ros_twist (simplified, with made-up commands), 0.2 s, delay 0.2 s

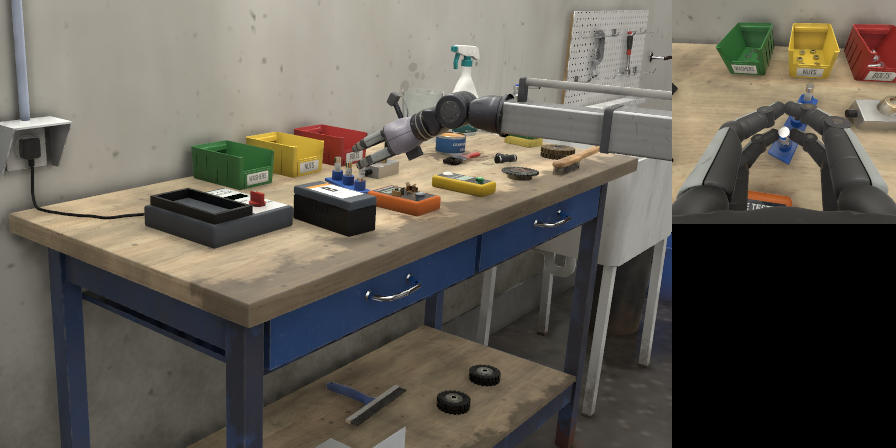R 183 -1021 84, 11 -86 -50, -99 -12 0, 0, tips 18 -5 146, 18 8 146, -18 13 147, -18 -13 147. Camera 1576 50 453, -74 -61 -29, -64 77 3

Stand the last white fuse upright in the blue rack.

twist: {linear: {x: 0.002, y: -0.009, z: -0.031}, angular: {x: 0.13, y: 0.02, z: 0.00}}
gripper: {position: 0.000}
thumb: {thumb_x: 0.000, thumb_y: 0.000, thumb_z: 0.000}
index: {index_x: 0.000, index_y: 0.000, index_z: 0.000}
middle: {middle_x: 0.000, middle_y: 0.000, middle_z: 0.000}
ring: {ring_x: 0.000, ring_y: 0.000, ring_z: 0.000}
